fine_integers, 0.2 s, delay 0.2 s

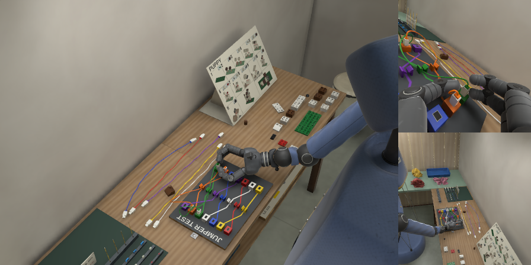R 724 -309 55, 75 61 -24, 65 -66 37, 16, tips 0 -20 158, 15 18 160, -15 19 160. Base. Camera -80 654 1445, 49 -52 -69, -73 -68 -1
72404,-30908,5481,-20082,-11924,-18177,1644,0,-2022,15844,1517,1822,15979,-1517,1922,15956,0,0,0

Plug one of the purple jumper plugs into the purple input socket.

72120,-31744,10654,-20389,-12794,-17739,1883,0,-2079,15850,1517,1931,15983,-1517,1938,15953,2,-1,1
